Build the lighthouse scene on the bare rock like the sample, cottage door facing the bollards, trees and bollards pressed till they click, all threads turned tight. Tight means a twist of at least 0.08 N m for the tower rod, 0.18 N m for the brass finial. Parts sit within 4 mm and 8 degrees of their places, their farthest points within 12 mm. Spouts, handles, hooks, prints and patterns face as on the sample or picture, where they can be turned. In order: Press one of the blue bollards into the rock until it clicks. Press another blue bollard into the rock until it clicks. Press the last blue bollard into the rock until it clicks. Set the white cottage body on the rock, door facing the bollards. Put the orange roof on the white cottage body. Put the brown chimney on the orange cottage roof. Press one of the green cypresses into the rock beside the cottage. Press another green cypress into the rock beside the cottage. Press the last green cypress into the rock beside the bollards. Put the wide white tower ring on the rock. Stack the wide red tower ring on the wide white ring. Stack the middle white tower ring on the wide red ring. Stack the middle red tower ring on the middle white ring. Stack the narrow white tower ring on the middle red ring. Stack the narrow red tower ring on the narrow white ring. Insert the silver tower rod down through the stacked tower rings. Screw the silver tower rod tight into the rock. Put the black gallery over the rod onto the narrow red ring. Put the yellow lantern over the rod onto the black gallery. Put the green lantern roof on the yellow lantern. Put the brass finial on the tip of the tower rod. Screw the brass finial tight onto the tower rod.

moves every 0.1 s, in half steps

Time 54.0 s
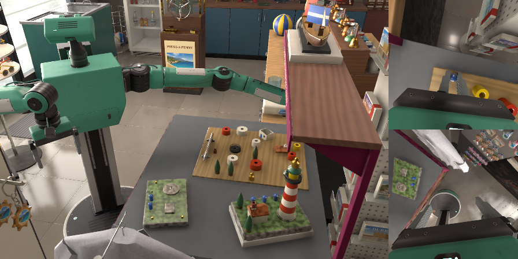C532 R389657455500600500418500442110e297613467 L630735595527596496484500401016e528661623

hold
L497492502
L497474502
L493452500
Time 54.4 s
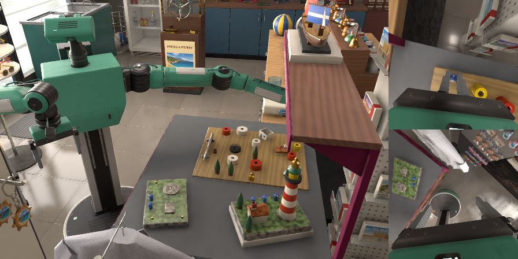C532 R389657455500600500418500442110e297613467 L630732595527596496484500401016e528660624

L475438496
L453436490
L425458481
L401482472
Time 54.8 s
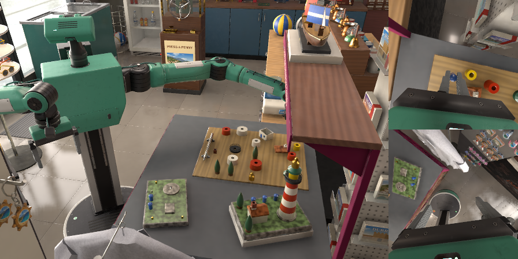C532 R389657455500600500418500442110e297613467 L619722592528596496485500401016e525654639

L390496469
L389498467
L389498467
L389498467
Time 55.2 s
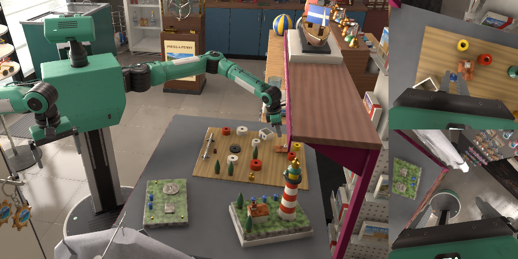C532 R389657455500600500418500442110e297613467 L595722584528596496485500401016e519651654

Re504498500 L390498469e482500533
L390498469e485504527
L390498466500500500500
L390500469
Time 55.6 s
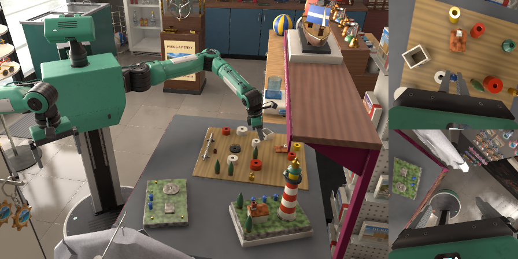C532 R389657455500600500418500442110e297612467 L572721577528596496485500401016e514651661

L389498467
L390498466
L393498462
L393498458
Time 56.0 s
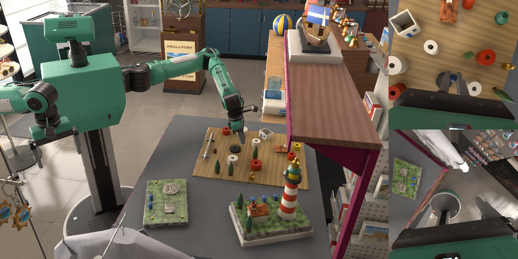C532 R389657455500600500418500442110e297612467 L549721570528596496485500401016e514650663

L396498456
L397498453
L399496450
L400496447
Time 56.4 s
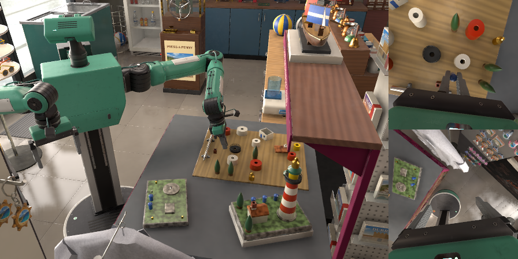C532 R389657455500600500418500442110e297612467 L528721559528596496485500401016e518651655

L403496443
L405496439
L407498438e535514401
L407498436e531508390
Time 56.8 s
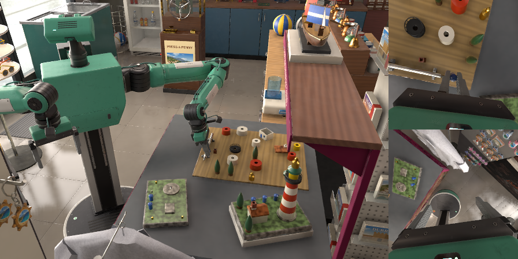C532 R389657455500600500418500442110e297612467 L507721546527596496485500401016e525654638

L412494431
L412496431
L412496431
L413496433
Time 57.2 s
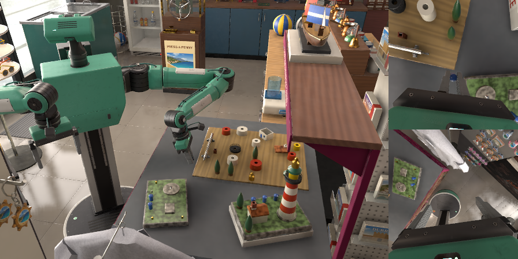C532 R389657455500600500418500442110e297612467 L489720531527596496485500401016e529657611

L412496431e490510367
L412496431e481506368
L412496431
L413496430
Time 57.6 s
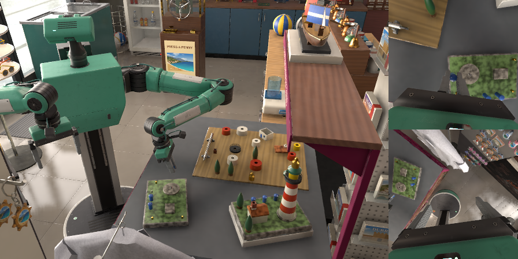C532 R389657455500600500418500442110e297612467 L470720515527596496485500401016e525659583

L414496432
L415498433500502500500e449508388
L426504443e451506406
L443512457
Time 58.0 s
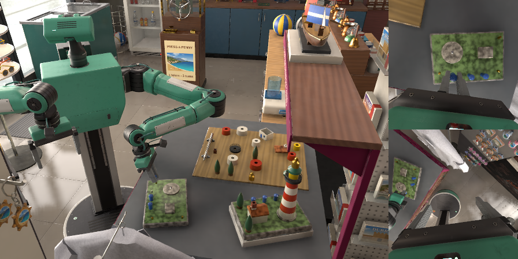C532 R389657455500600500418500442110e297612467 L453720502527596496484501401016e515661559

L468526477
L488534491
L497524499
hold
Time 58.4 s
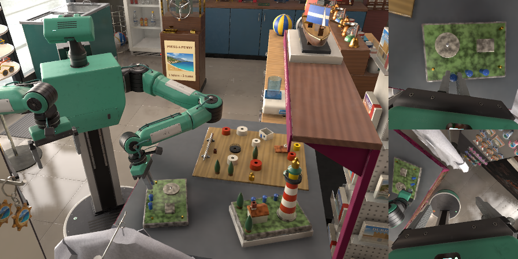C532 R389657455500600500418500442110e297612467 L450726499527596496484500401016e512665555

hold
hold
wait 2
L502500503
hold
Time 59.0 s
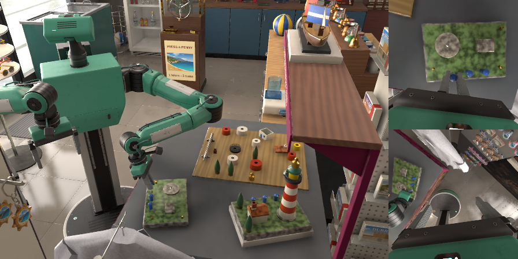C532 R389657455500600500418500442110e297612467 L450726500527596496484500401016e512665555

hold
hold
L501498502
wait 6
L498510501498500501500
L498520501497500502500
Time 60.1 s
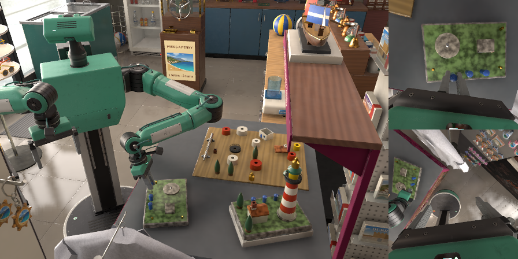C532 R389657455500600500418500442110e297612467 L450727500527596495484500401016e512665555

L500524500
L500522500
L499522503
L499522503
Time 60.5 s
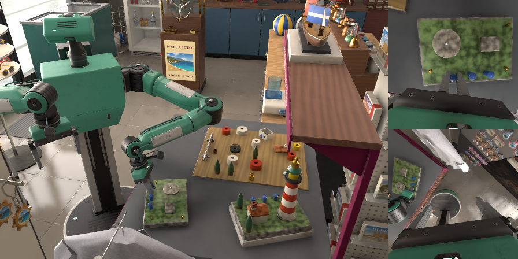C532 R389657455500600500418500442110e297612467 L450732499526596494484499401016e512668556

L499524503e496508498
L499532503500500500500
L499534503
hold
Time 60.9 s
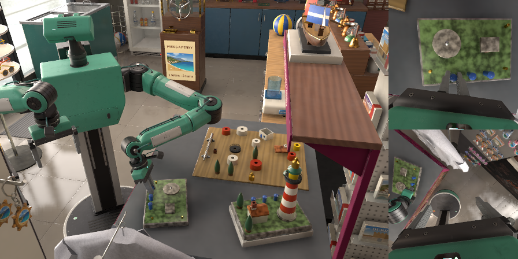C532 R389657455500600500418500442110e298612467 L450732499528596493484497401016e512668556

hold
L499532503
L499528503
L499514503
L499498503
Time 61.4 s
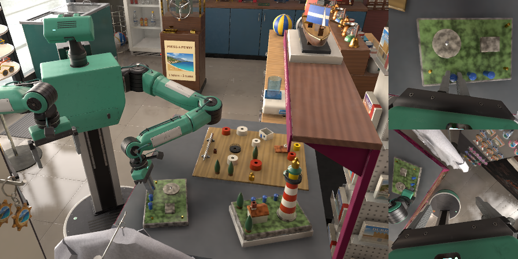C532 R389657455500600500418500442110e298613467 L450732499528596493484498401016e512668556

L499494503
hold
hold
hold
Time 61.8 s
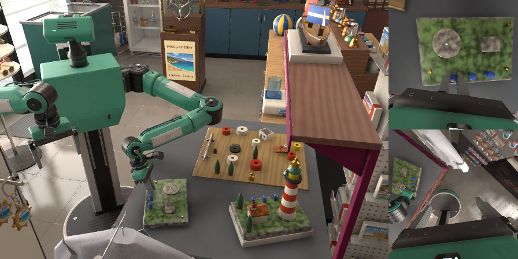C532 R389657455500600500418500442110e297612467 L450732499526596494484498401016e512668556

L498494501502500499514
hold
hold
hold
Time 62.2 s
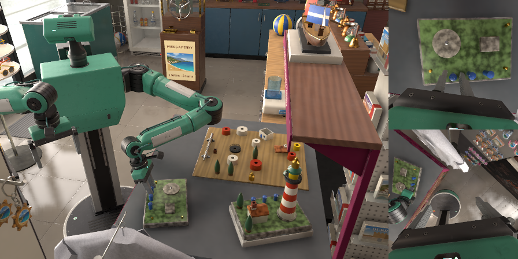C532 R389657455500600500418500442110e297612467 L450732499527596494484499401030e512668556

L499496503
L499478503
L500458504
L510444517498498501500e517470518
